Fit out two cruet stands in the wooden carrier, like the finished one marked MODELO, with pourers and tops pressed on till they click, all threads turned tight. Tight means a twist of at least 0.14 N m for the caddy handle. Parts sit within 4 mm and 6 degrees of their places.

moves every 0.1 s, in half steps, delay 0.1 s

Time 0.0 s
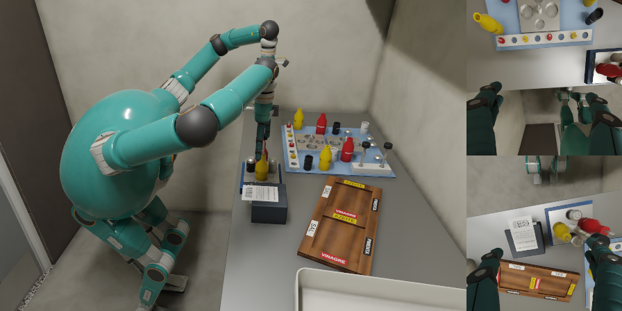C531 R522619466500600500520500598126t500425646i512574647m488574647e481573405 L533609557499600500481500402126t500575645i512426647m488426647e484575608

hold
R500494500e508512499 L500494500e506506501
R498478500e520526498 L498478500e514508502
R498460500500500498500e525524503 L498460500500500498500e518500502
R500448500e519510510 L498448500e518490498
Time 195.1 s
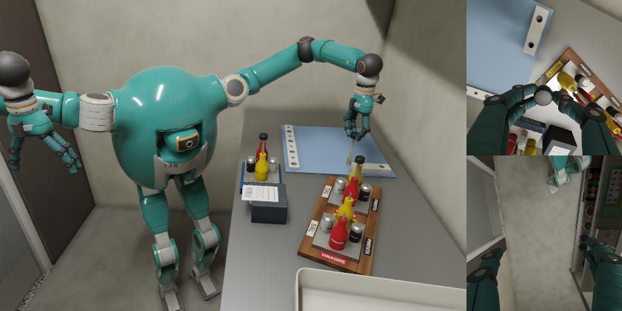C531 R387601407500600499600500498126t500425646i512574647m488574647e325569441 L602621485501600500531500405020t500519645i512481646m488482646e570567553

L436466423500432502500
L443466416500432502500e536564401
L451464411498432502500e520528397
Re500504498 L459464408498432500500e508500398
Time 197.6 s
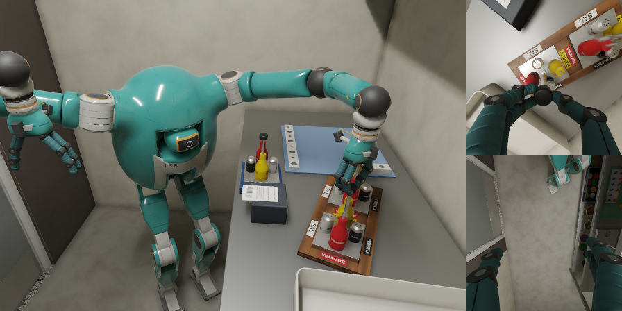C531 R387601407500600499600500498126t500425646i512574647m488574647e325569441 L578622414500600500587500550020t500519645i512481646m488482646e570576488

L502512500
L502510500
L500508500
L500506500
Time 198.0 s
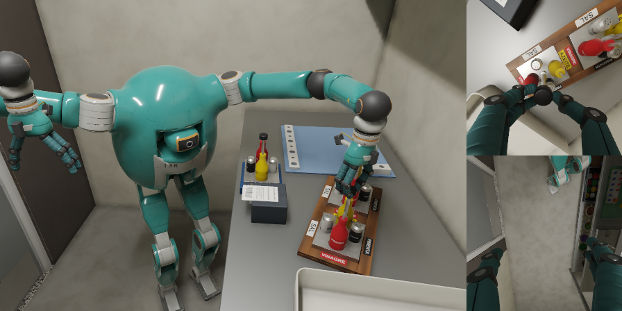C531 R387601407500600499600500498126t500425646i512574647m488574647e325569441 L579625414499600501587500550020t500519645i512481646m488482646e570577487

L500506500
L500506500
L500508500
hold
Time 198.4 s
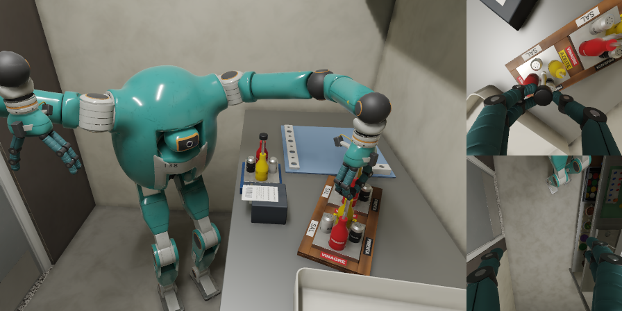C531 R387601408500600499600500498126t500425646i512574647m488574647e325569441 L579626414499600501586500550020t500519645i512481646m488482646e570578487

hold
hold
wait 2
L500502500t500482493i500515495m500514495
L500506500i500516494m500515494
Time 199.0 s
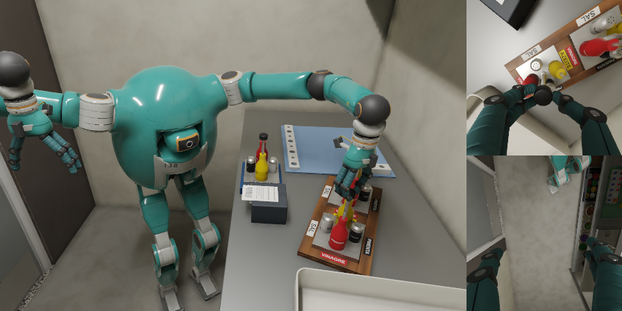C531 R387601407500600499600500498126t500425646i512574647m488574647e325569441 L579627414499600501586500550020t500519645i512481646m488482646e570578488

L500510500t500481492
L500508500
L500506500500514500500m500515495
L500506500500534500500
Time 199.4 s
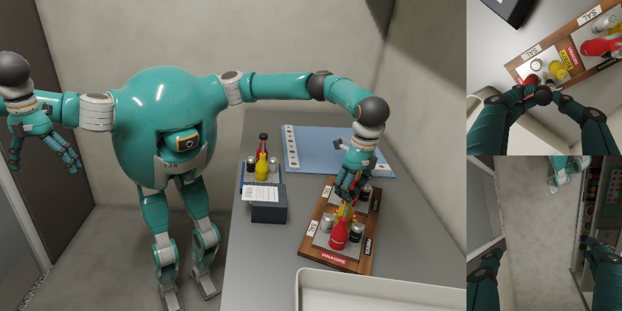C531 R387601408500600499600500498126t500425646i512574647m488574647e325569441 L579628414499600501586500550020t500519645i512481646m488482646e570579488

L500504500500558500500
L500504500500576500500
L500504500500586500500
L500502500500590500500
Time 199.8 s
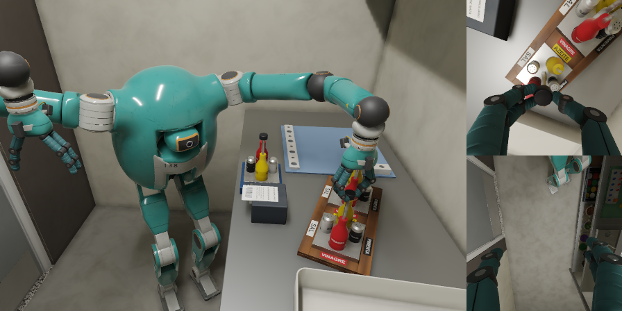C531 R387601407500600499600500498126t500425646i512574647m488574647e325569441 L579628414499600500599501514020t500519645i512481646m488482646e570579488

L502504500500590500500
L502504500500590500500
L500502500500588500500
L500502500500590500500
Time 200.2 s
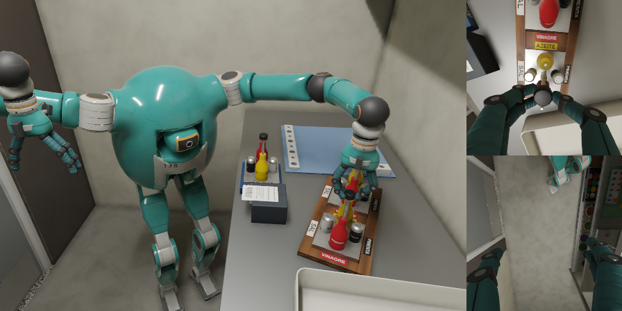C531 R387601408500600499600500498126t500425646i512574647m488574647e325569441 L578628414499600500587501450020t500519645i512481646m488482646e570580487

L502502502500590500500
L502502502500588500500
L502504500500588500500
L500502500500588500500
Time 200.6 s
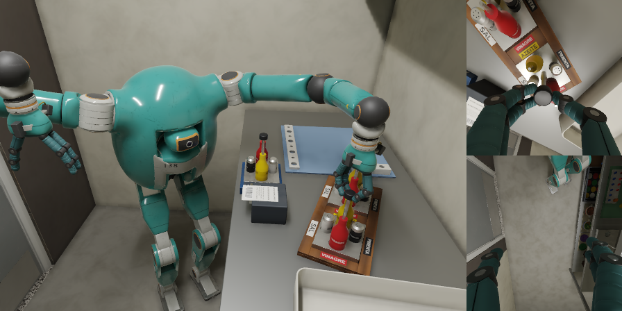C531 R387601407500600499600500498126t500425646i512574647m488574647e325569441 L578628414499600500538501407020t500519645i512481646m488482646e570581487

L500502500500588500500
L502502500500590500500
L502502500500590500500
L500504500500588500500
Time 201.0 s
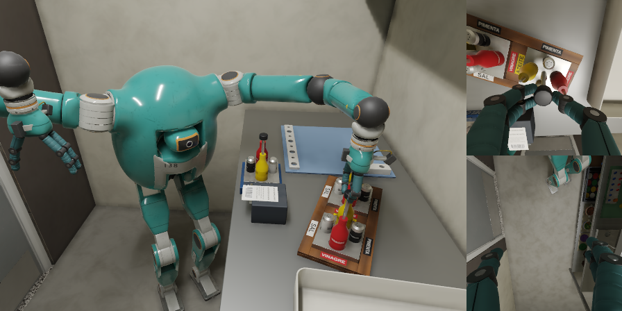C531 R387601408500600499600500498126t500425646i512574647m488574647e325569441 L578628414499600501473501404020t500519645i512481646m488482646e570582487

L500502500498588500500
L502502500498590500500
L502502500500590500500
L500502500500588500500
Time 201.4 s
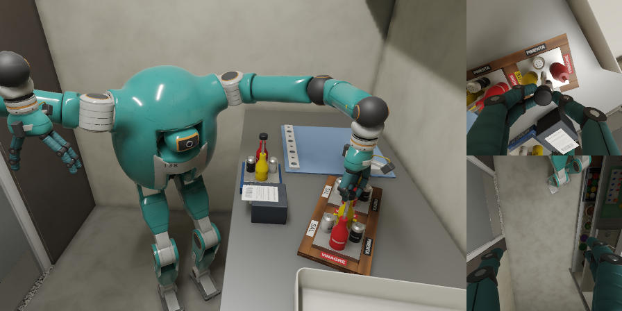C531 R387601408500600499600500498126t500425646i512574647m488574647e325569441 L578628414499600501420500440020t500519645i512481646m488482646e571582487

L500502500500588502500
L502502500500588502500
L500504500500590500500
L500504500498590500500
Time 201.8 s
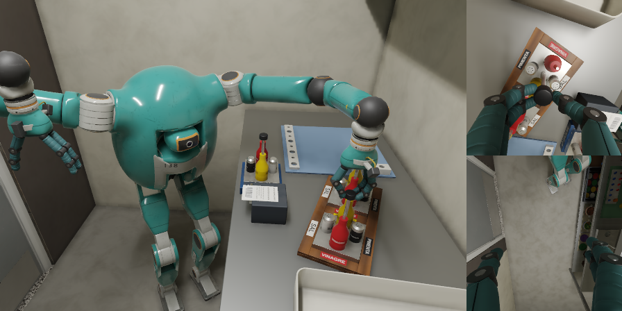C531 R387601408500600499600500498126t500425646i512574647m488574647e325569441 L578628414499600501400499502020t500519645i512481646m488483646e571583487

L500502500500590500500
L500502500500584500500
L500504498500578502500
L500502498500562502500
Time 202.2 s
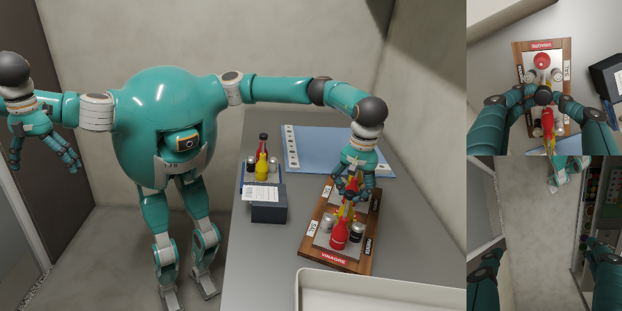C531 R387601408500600499600500498126t500425646i512574647m488574647e325569441 L578628415500600501421499562020t500519645i512481646m488483646e571583487

L500502498500542500500
L500502498500524500500t500490497i500508498m500508498
L500502498500510500500t500499500i500501500m500501500
Lt500501500i500499500m500499500
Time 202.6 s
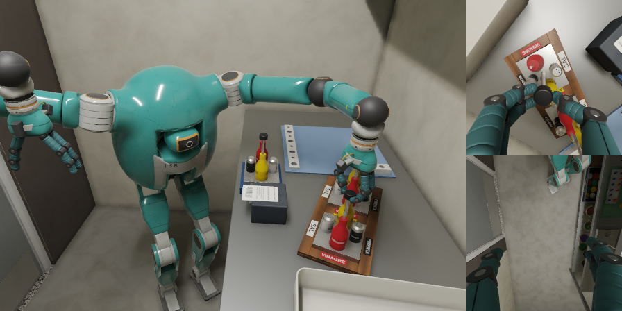C531 R387601408500600499600500498126t500425646i512574647m488574647e325569441 L578628415499600501447499585020t500519645i512481646m488483647e571583487

Lt500502500i500497500m500497500
L498502500500500500500t500503500i500496500m500496500
Lt500504500i500495500m500494500
L500500500t500504500i500497500m500494500
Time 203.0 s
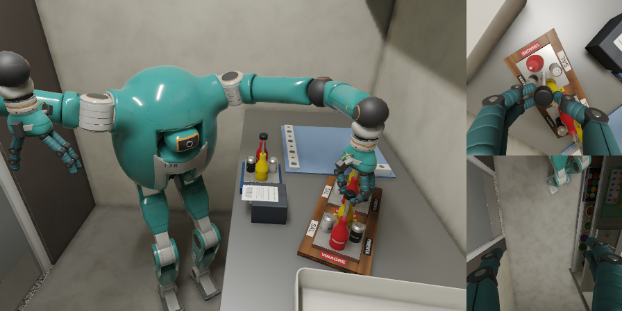C531 R387601407500600499600500498126t500425646i512574647m488574647e325569441 L578629415499600501448499585026t500522646i512479647m488479647e571584487

L500500500500496500500i500498500m500497500
L500500500500476500500
L500500498500452500500
L500500498500420500500
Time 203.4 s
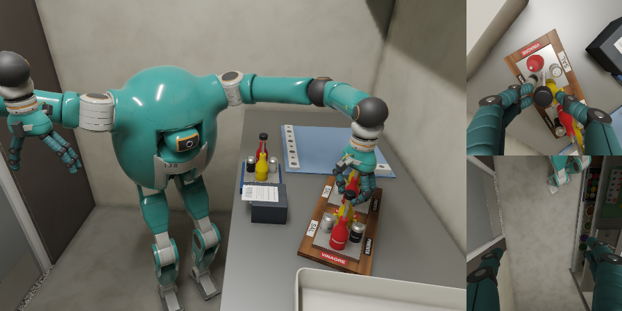C531 R387601407500600499600500498126t500425646i512574647m488574647e325569441 L578629415499600501442499581034t500526646i512475647m488475647e571584487

L500500498500394500500
L500500500500384500500
L500500500500382500500
L500500498502380500500
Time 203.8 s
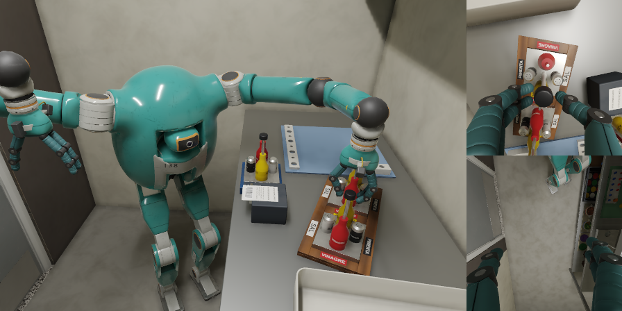C531 R387601407500600499600500498126t500425646i512574647m488574647e325569441 L578629414499600501403499524034t500526646i512475647m488475647e571584487

L500500498502380500500
L500500498500380500500
L502500500500382498500
L502500500502380500500
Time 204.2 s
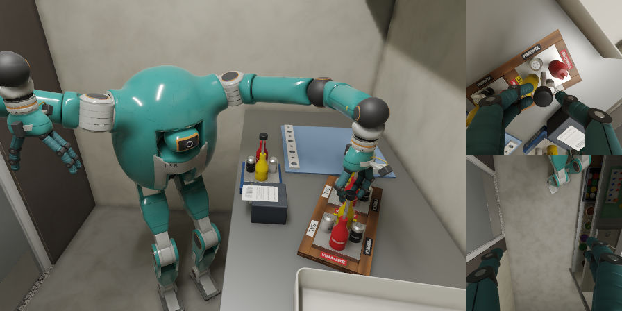C531 R387601407500600499600500498126t500425646i512574647m488574647e325569441 L578629414499600501420500440034t500526646i512475647m488475647e571584487

L500500500502380500500
L500500500500382500500
L502500500500380498500e500490504
L502500500502380500500
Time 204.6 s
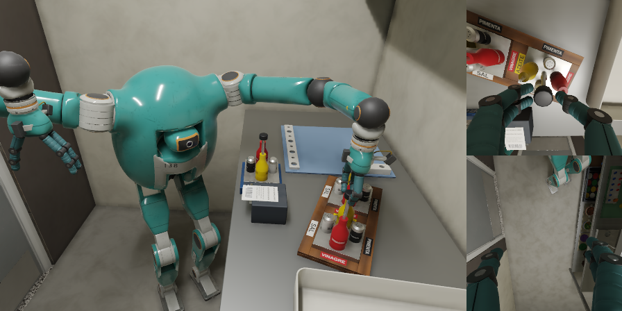C531 R387601407500600499600500498126t500425646i512574647m488574647e325569441 L578628414499600501495501400034t500526646i512475647m488475647e571584487

L500500500502380500500
L500500500500380500500
L500500502500380498500
L500500502500380500500
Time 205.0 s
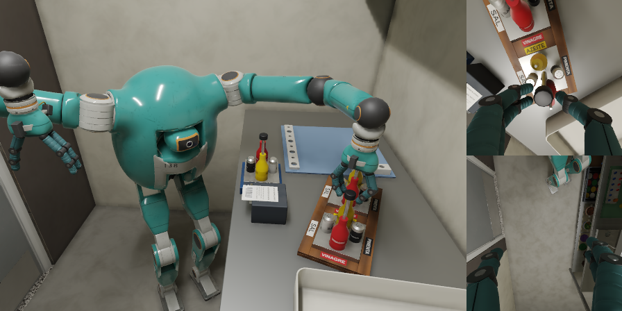C531 R387601407500600499600500498126t500425646i512574647m488574647e325569441 L578628414499600501575501434034t500526646i512475647m488475647e570582487

L500500502502382500500
L502500502502380500500
L500500500500384500500
L500500500500400500500
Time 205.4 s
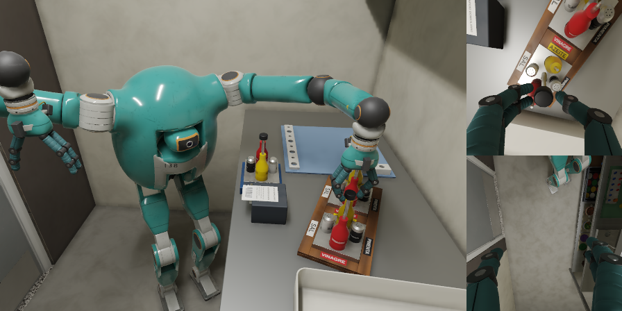C531 R387601407500600499600500498126t500425646i512574647m488574647e325569441 L579628414499600501599501516034t500526646i512475647m488475647e571582487

L500500500500422500500
L500500500500450500500
L500500500500474500500
hold
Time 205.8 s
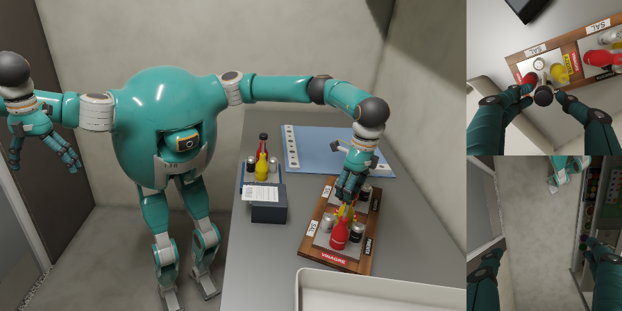C531 R387601407500600499600500498126t500425646i512574647m488574647e325569441 L579628414499600501573500568034t500526646i512475647m488475647e571582487

hold
Lt500495500i500504500m500505500
L500498500t500494500i500505500m500506500
L500496500i500505500m500506500
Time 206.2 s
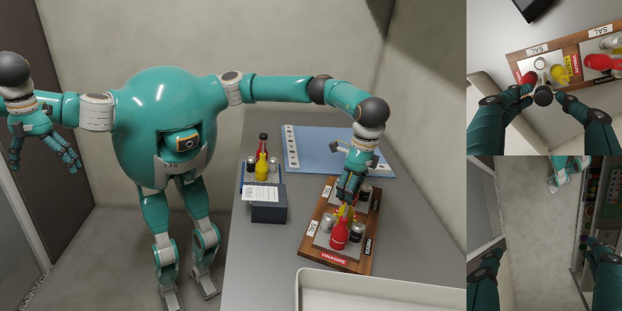C531 R387601407500600499600500498126t500425646i512574647m488574647e325569441 L579628414499600501571500571033t500525646i512476647m488476647e571582487

L500496500t500494500i500505500m500506500
Lt500499500i500505500m500506500
L500500500500502500500t500496499i500503499m500503499
L500502500t500488495i500508497m500508496
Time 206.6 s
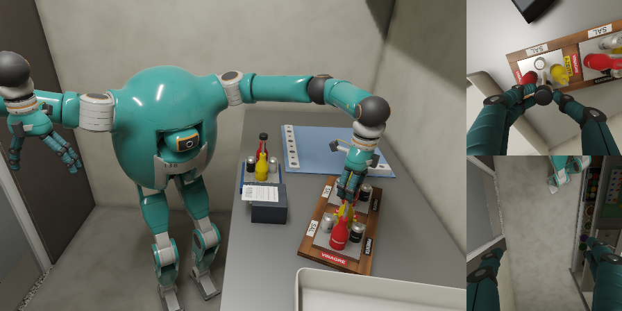C531 R387601407500600499600500498126t500425646i512574647m488574647e325569441 L579628414499600501571500571023t500521646i512480647m488481647e571582487

Lt500481492i500513495m500513495
L500504500500504500500t500479491i500514494m500515494
L500504500500522500500i500515495
L500504500500544500500
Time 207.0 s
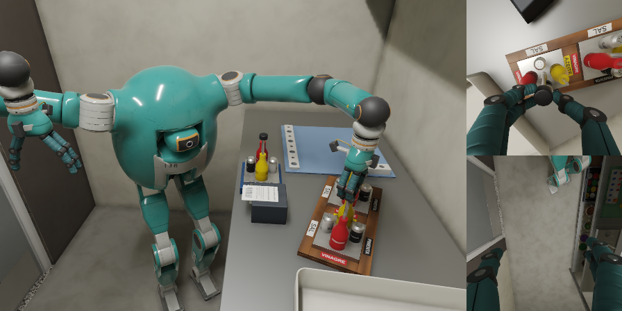C531 R387601408500600499600500498126t500425646i512574647m488574647e325569441 L579628414499600501572500569020t500519645i512481646m488482646e571582487

L500504500500566500500
L500504500500582500500
L500504500500590500500
L500502500500590500500
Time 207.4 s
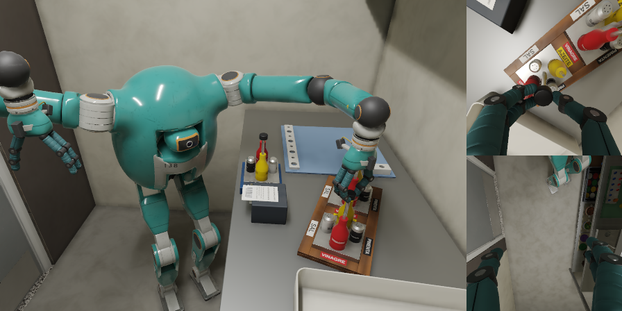C531 R387601407500600499600500498126t500425646i512574647m488574647e325569441 L579628414499600500595501531020t500519645i512482646m488483646e571582487

L500502500500590500500
L500504500500590500500
L500504500500590500500
L500504500500590500500
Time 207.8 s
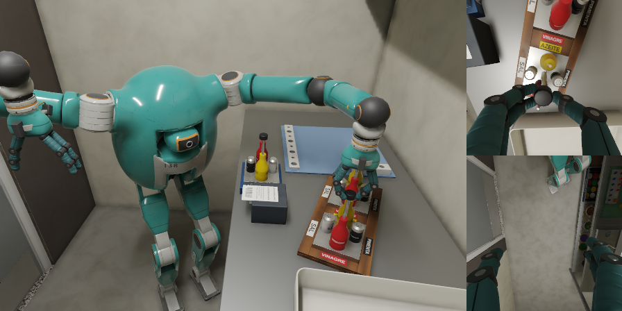C531 R387601407500600499600500498126t500425646i512574647m488574647e325569441 L579628414499600501594501466020t500519645i512481646m488482646e571583487

L500504500500590500500
L500504500500590500500
L500504500500590500500
L500502500500590500500
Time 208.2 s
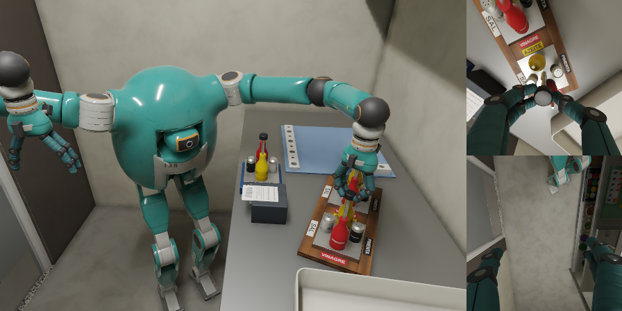C531 R387601408500600499600500498126t500425646i512574647m488574647e325569441 L578628414499600501553501415020t500519645i512481646m488482646e570583487

L500504500500590500500
L500504500500590500500
L500502500500590500500
L500502500500588500500
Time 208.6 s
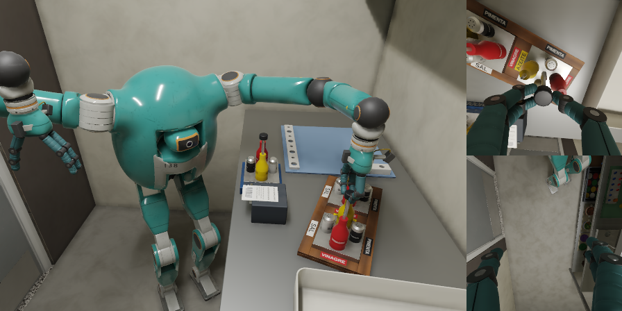C531 R387601408500600499600500498126t500425646i512574647m488574647e325569441 L578628414499600501488501401020t500519645i512481646m488482646e570584486

L500504500498588500500
L500504500498590502500
L500502500500590502500
L500502500500590500500
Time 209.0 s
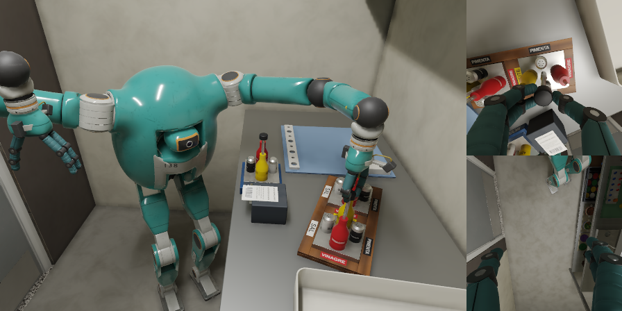C531 R387601408500600499600500498126t500425646i512574647m488574647e325569441 L578628414499600501430500429020t500519645i512481646m488482646e571584487

L500502500500590500500
L502502500498590500500
L502502500498590502500
L500502500500588502500
